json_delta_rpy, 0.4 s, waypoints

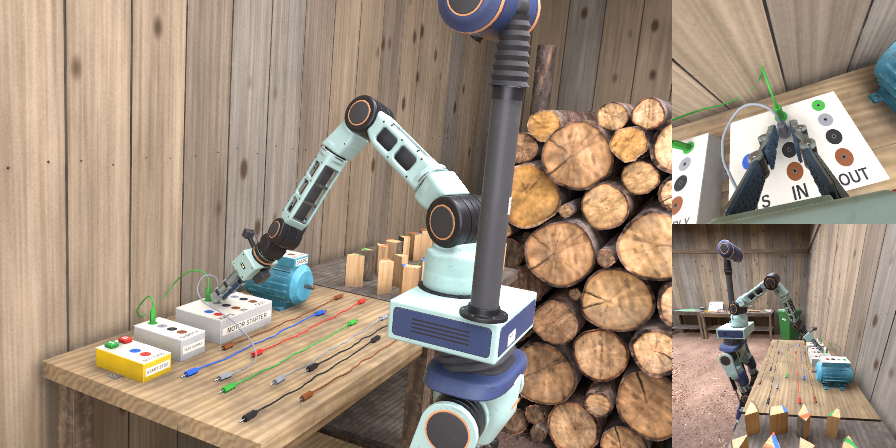R 692 -51 95, 71 -3 -70, -5 -100 0, 23. Base. Camera -439 1335 646, 49 -85 -19, -86 -51 6

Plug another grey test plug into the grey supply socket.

{"arm": {"position": {"x": -11.2, "y": 0.8, "z": 11.5}, "rotation": {"roll": 0.1, "pitch": 1.2, "yaw": 1.0}, "grip": 0.22}, "base": {"forward": 0.0, "left": 0.1, "turn_left": 0.0}}
